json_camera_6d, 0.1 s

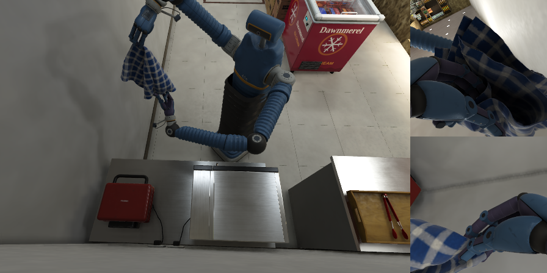R -290 -407 859, -55 41 73, -24 76 -61, 0, tips 15 28 144, 25 43 143, 5 43 144, -10 42 138. L -258 -244 1068, -33 -61 -72, -17 79 -59, 48, tips 15 -10 144, 24 -73 142, 6 -73 142, -8 -31 70. Camera 2267, 0 -48 -88
{"right": {"position": [-0.290, -0.407, 0.859], "rotation": [0.803, 0.505, 0.318, -0.236, 0.758, -0.608], "gripper": 0.000, "thumb": [0.015, 0.028, 0.144], "index": [0.025, 0.043, 0.143], "middle": [0.005, 0.043, 0.144], "ring": [-0.010, 0.042, 0.138]}, "left": {"position": [-0.258, -0.244, 1.068], "rotation": [-0.927, 0.070, 0.368, -0.174, 0.789, -0.590], "gripper": 0.048, "thumb": [0.015, -0.010, 0.144], "index": [0.024, -0.073, 0.142], "middle": [0.006, -0.073, 0.142], "ring": [-0.008, -0.031, 0.070]}}

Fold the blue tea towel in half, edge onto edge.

{"right": {"position": [-0.290, -0.407, 0.859], "rotation": [0.802, 0.505, 0.318, -0.236, 0.758, -0.608], "gripper": 0.000, "thumb": [0.017, 0.062, 0.139], "index": [0.017, 0.026, 0.133], "middle": [0.005, 0.033, 0.137], "ring": [-0.010, 0.042, 0.137]}, "left": {"position": [-0.259, -0.244, 1.069], "rotation": [-0.936, 0.120, 0.330, -0.113, 0.788, -0.605], "gripper": 0.048, "thumb": [0.015, -0.010, 0.144], "index": [0.024, -0.073, 0.142], "middle": [0.006, -0.073, 0.142], "ring": [-0.009, -0.031, 0.070]}}
